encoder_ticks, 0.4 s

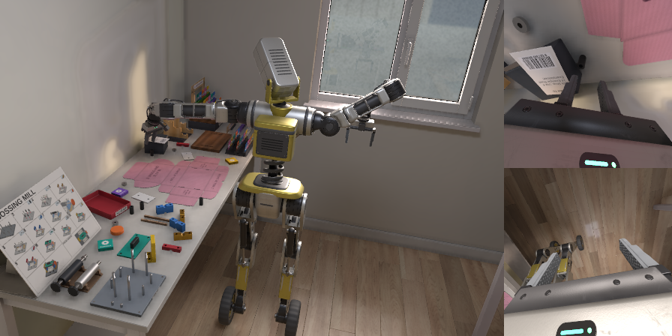R joints -8 127 -6 122 117 -60 25, 330 -370 231, 0 0 -100, 0 -100 0, 110. L joints 99 105 -117 72 83 -58 38, 241 737 100, 13 27 -95, -91 41 -1, 38. Torso joints 450. Base. Camera -1830 -272 1072, 88 18 -44, 23 -97 6
1962,3492,1975,3436,3376,1367,2332,110,3178,3240,720,2864,2992,1391,2476,38,450,0,0,2048

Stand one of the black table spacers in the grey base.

1967,3493,1975,3435,3380,1363,2330,110,3210,3240,705,2808,3117,1407,2050,38,447,0,0,2048
